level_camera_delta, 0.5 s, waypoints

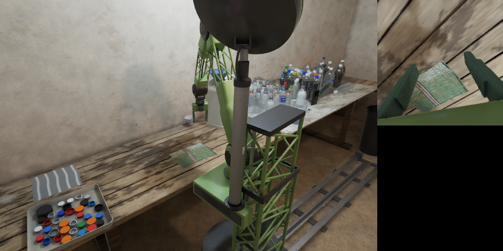R 59 721 1567, 0 100 1, 99 0 15, 82. Base. Camera 1569, -2 43 90, 100 4 0

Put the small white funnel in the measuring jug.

R430501693519448501520 B500500500
